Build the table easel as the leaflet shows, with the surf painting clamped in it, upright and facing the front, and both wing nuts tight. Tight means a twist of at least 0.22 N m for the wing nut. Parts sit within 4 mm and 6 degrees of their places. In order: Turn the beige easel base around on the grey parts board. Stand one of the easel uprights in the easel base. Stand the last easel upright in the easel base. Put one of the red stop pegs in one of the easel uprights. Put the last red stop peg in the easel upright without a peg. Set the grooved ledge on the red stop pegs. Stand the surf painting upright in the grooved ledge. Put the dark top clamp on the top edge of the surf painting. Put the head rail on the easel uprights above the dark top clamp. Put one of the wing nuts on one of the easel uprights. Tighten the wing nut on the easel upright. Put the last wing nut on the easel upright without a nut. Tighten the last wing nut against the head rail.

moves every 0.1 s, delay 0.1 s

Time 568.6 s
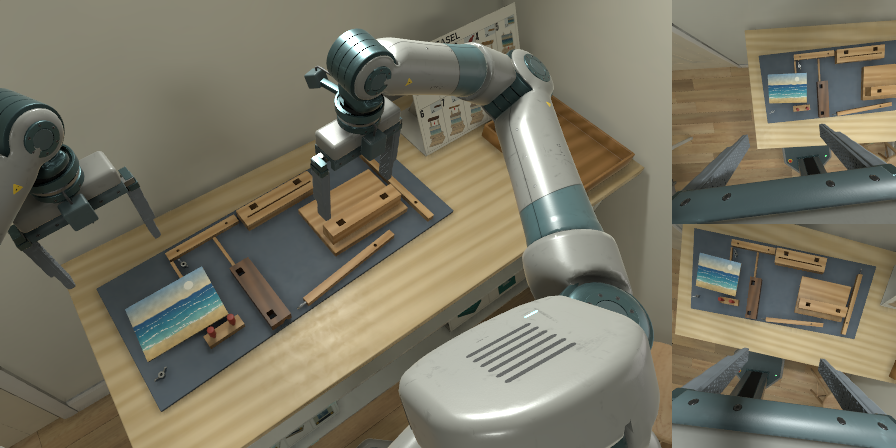C556 R506671378500600500578500563128e574641410 L412664344500600500578500563128e386633271

R504526519500517500460e529492499
R506539528500526500483e535489497
R508552537500534500500e539495497
R508560544501539501500e533507497
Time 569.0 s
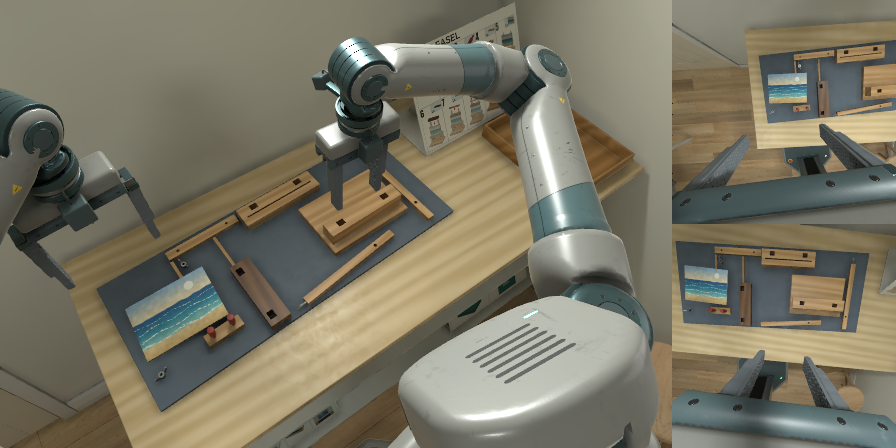C556 R507680384501600500588500548070e582638410 L412664344500600500578500563128e386633271

R509564547501542501500
R509566548501543501500
R509567548501544501500
R508567548501544500500
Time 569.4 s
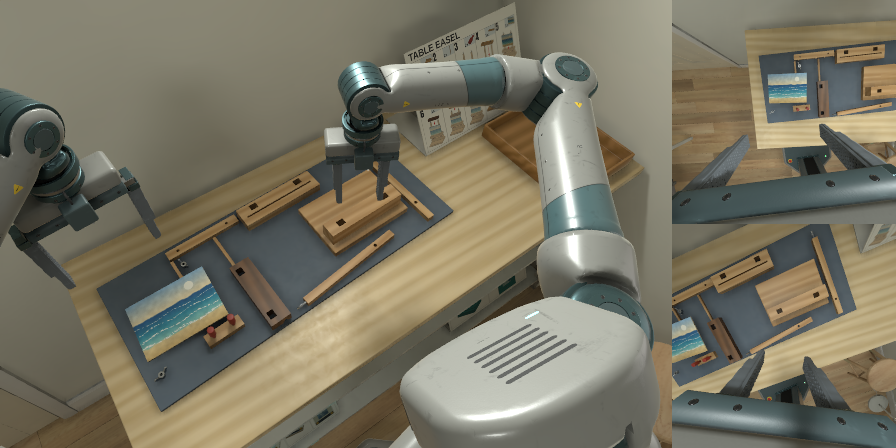C556 R509702400500600499600500500070e593644409 L412664344500600500578500563128e386633271

R509567547501544500500
R508566547501543500500
R508565546501542501500
R508563542502539501500
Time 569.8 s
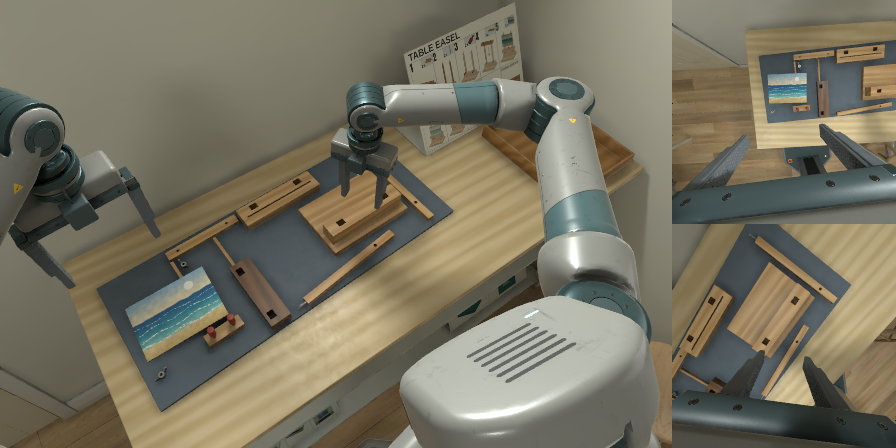C556 R512726417501600499586499449070e597655408 L412664344500600500578500563128e386633271

R506555531502529501500
R503545519502518500500
R501531508501509500500
R500520502
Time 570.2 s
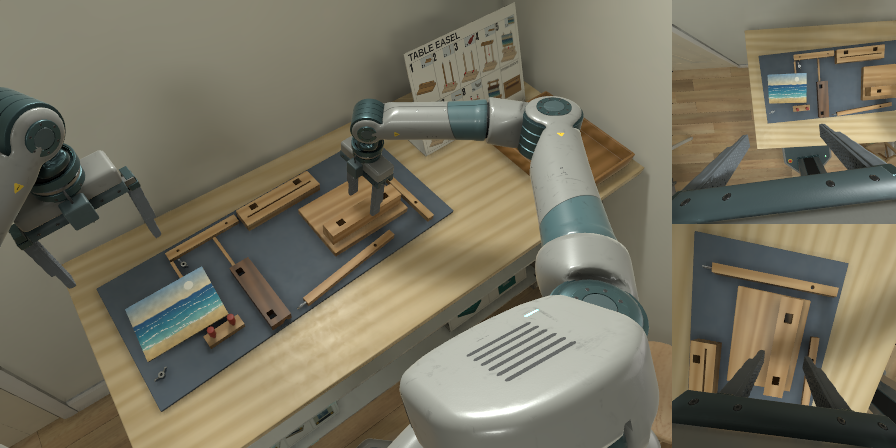C556 R515746429500600499561499421070e596664408 L412664344500600500578500563128e386633271

R500510500
hold
hold
hold
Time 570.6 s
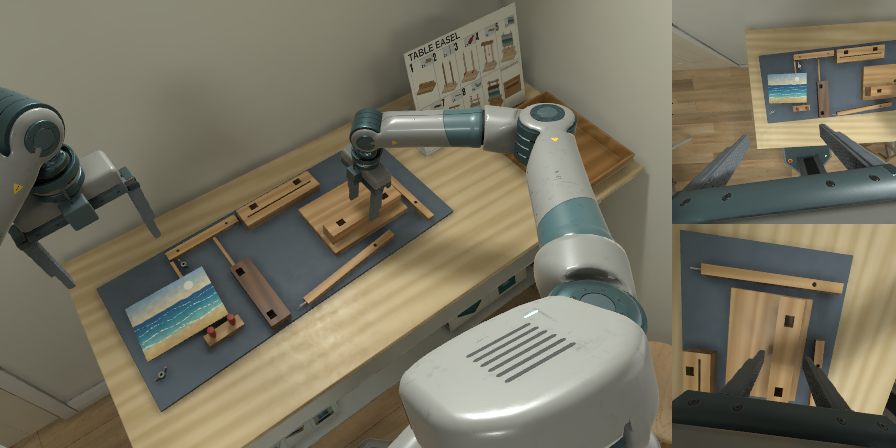C556 R515752430500600500558500419070e595667407 L412664344500600500578500563128e386633271

hold
hold
R500498498
R500497497
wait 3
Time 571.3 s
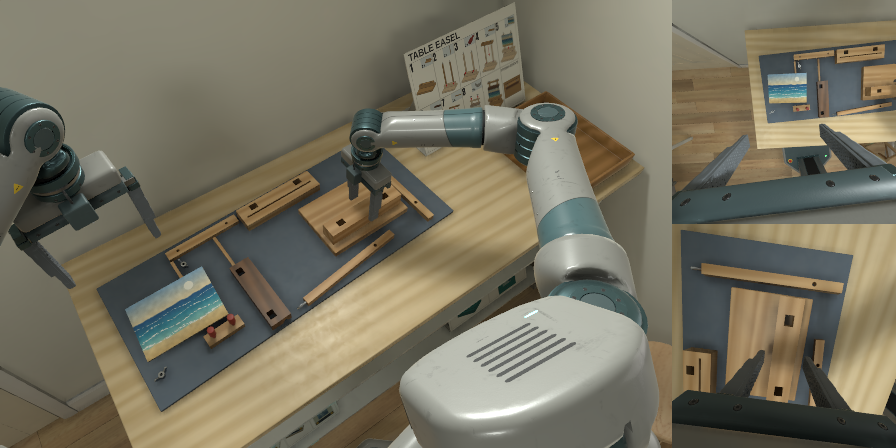C556 R515751430500600500558500419070e595667407 L412664344500600500578500563128e386633271

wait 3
R500502499
R500507499
R500512500
R500516500
R500516499
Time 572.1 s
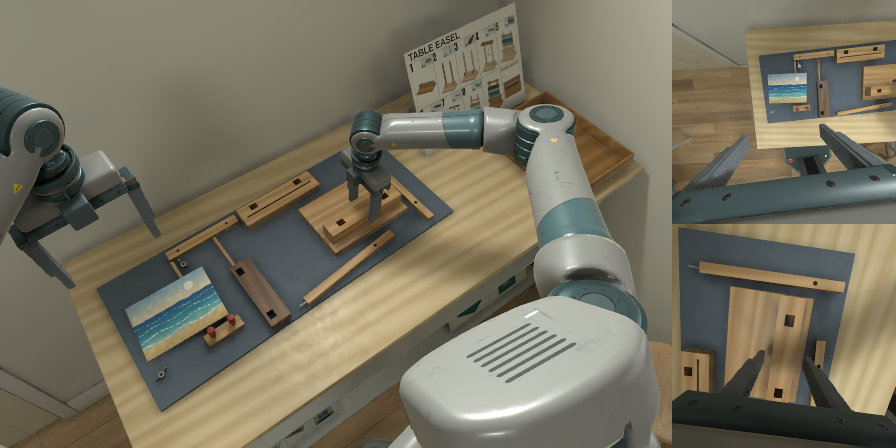C556 R514754430500600500558500419070e595668407 L412664344500600500578500563128e386633271

R500515498
R500512499
R500511499
R500507499
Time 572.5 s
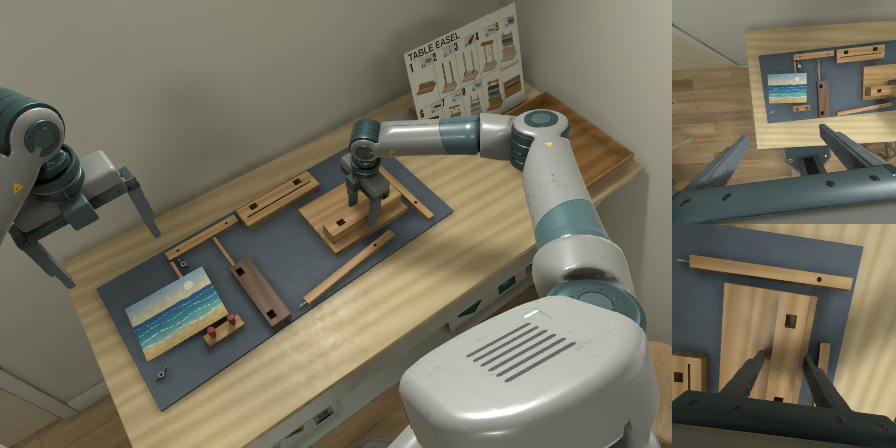C556 R514759430500600500558500419070e594671407 L412664344500600500578500563128e386633271

R500504499
R500501499
hold
hold
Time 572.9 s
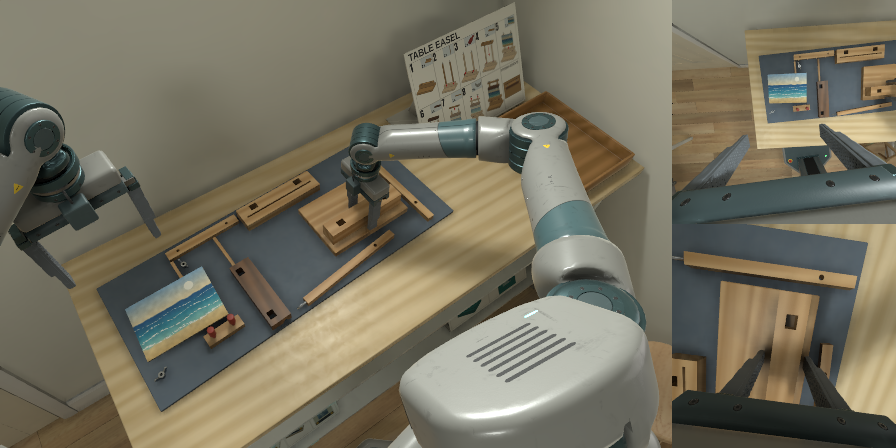C556 R514762430500600500558500419070e593672407 L412664344500600500578500563128e386633271

R500499499500500501460
R500499499500500501460
R501499499500500500460
R500498499500500500490
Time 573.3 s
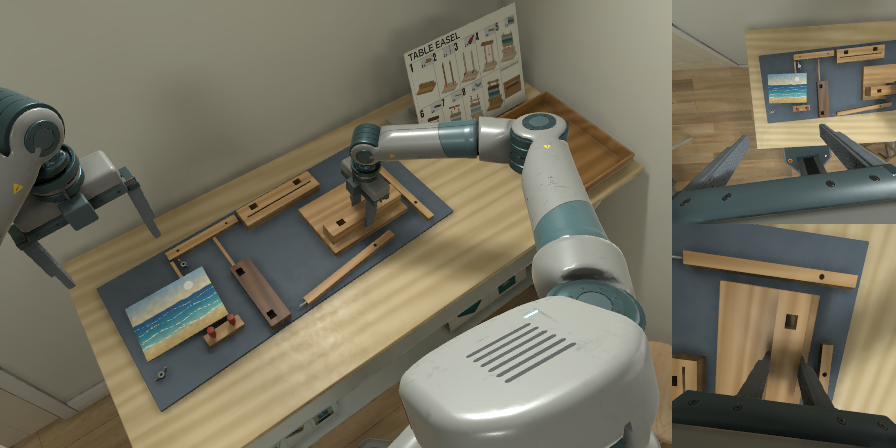C556 R514762430500600500558500419044e594672407 L412664344500600500578500563128e386633271

R500498499500500500490
R500498499500500500490
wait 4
R500495499
R500490499
R500480499
R500470499
R500465498501503501500
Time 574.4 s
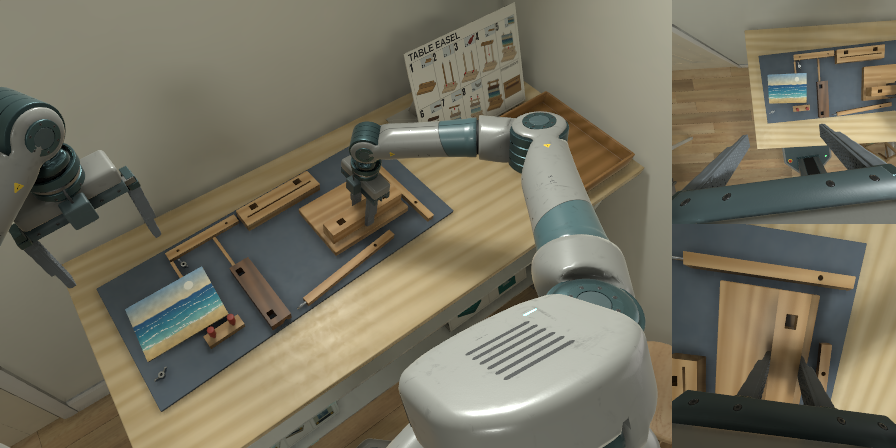C556 R515760430500600499558499419044e594671407 L412664344500600500578500563128e386633271

R502466496501508500500
R506475489501519500500
R513485481501530500500
R519494473501538501500
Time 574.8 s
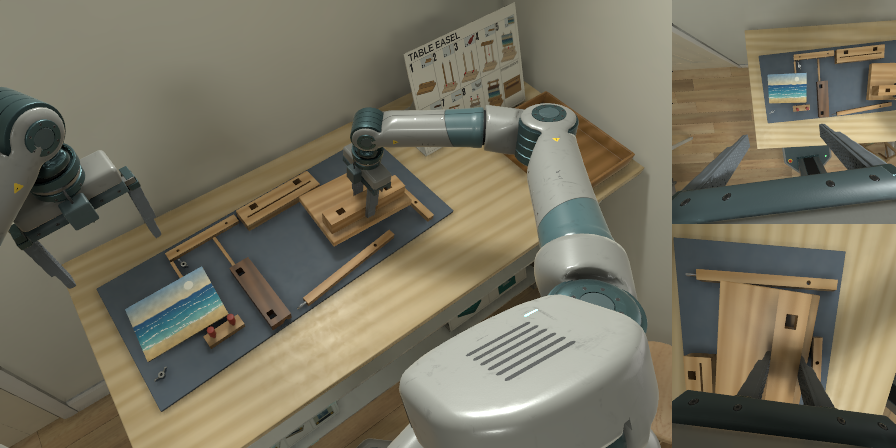C556 R515750429500600499550499413044e596667407 L412664344500600500578500563128e386633271

R521496469501541501500
R522497469500542500500e522500494
R520496470500542500500e520499494
R514497473500542500500e515501495
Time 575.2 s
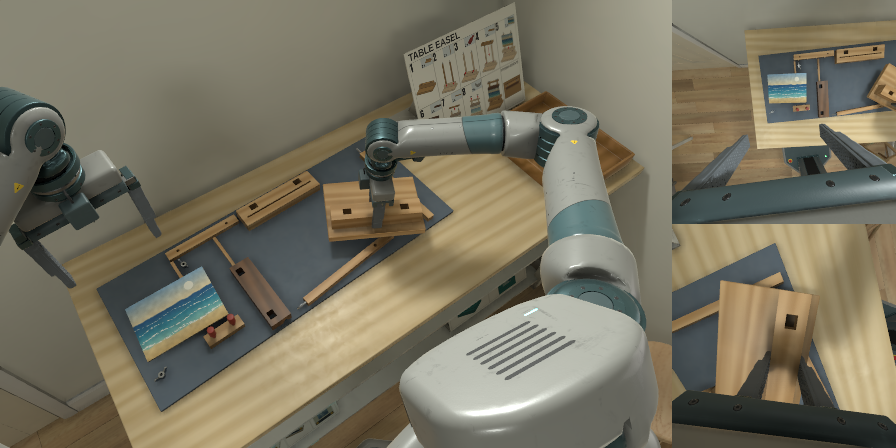C556 R522749420500600500502500400044e605667405 L412664344500600500578500563128e386633271

R507497478501542500500e507503497
R494496487501542500500e494505501
R484496494501542500500e483507504
R473496501500542500500e472507507
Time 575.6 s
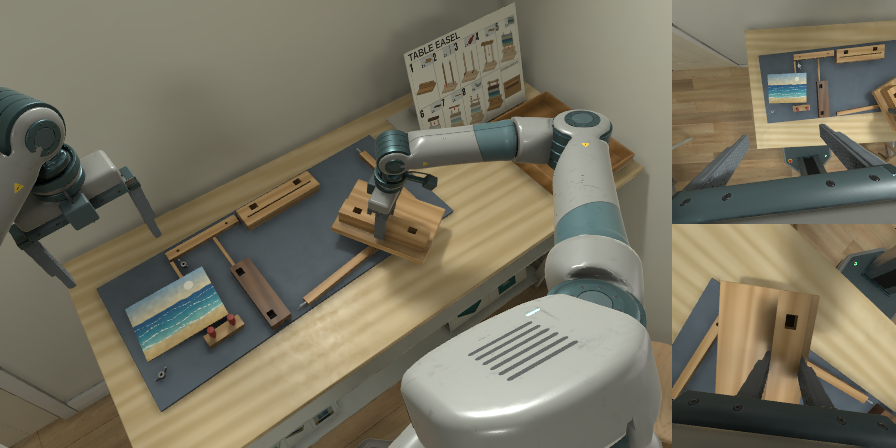C556 R526749412500600500451500413044e609668403 L412664344500600500578500563128e386632271

R467496505501541500500e466507508
R464496507501541500500e464509507
R464496508502541500500e462509506
R467496509502541499500e463508505
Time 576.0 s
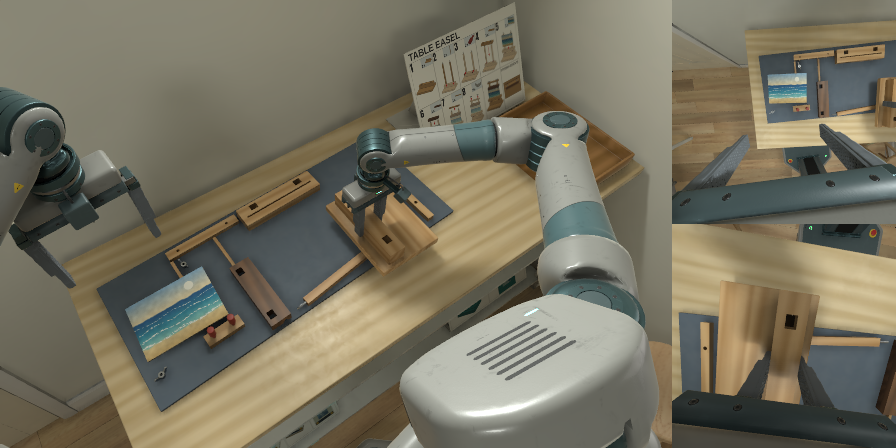C556 R515749414500600500414499449044e600671406 L412664344500600500578500563128e386633271

R469496513502541499500e464506504
R471495517501542500500e466506503
R474496521501542500500e468505502
R476496525501542500500e468503502
